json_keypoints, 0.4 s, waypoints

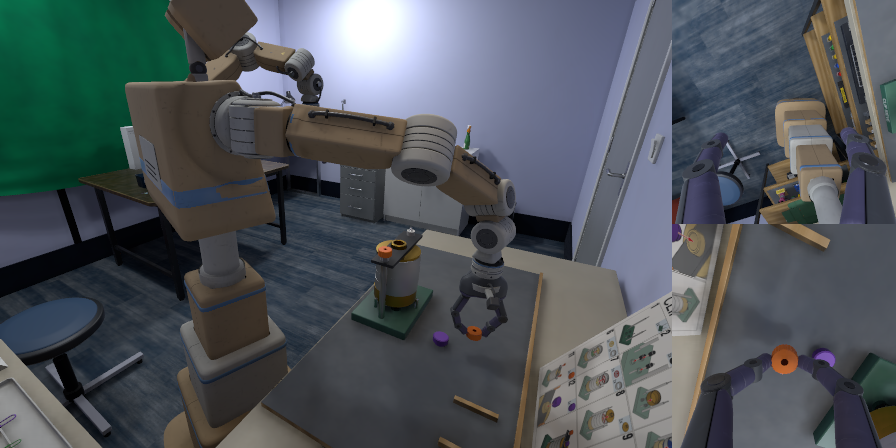R 376 -564 83, 0 0 -100, -66 75 0, 26, tips 0 -21 146, 0 22 146. L 411 148 353, 0 0 -100, 0 -100 0, 126, tips 0 75 146, 0 -74 147. Base. Camera -229 -866 590, 55 74 -38, 81 -59 0
{"right": {"points": [375.1, -563.7, 202.9, 390.9, -580.9, 83.0, 360.4, -546.4, 82.8], "thumb": [0.0, -20.8, 145.6], "index": [0.0, 21.8, 146.1]}, "left": {"points": [411.1, 148.2, 472.8, 410.8, 75.4, 352.7, 410.8, 221.5, 353.0], "thumb": [0.0, 74.6, 146.0], "index": [0.0, -74.1, 146.5]}, "base": [0.0, 0.0, 0.000]}

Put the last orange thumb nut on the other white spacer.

{"right": {"points": [397.5, -518.1, 260.3, 411.6, -523.9, 140.2, 382.8, -511.8, 140.4], "thumb": [0.0, -8.8, 141.5], "index": [0.0, 4.4, 139.9]}, "left": {"points": [411.3, 148.1, 472.8, 410.9, 75.2, 352.7, 410.9, 221.3, 352.9]}}
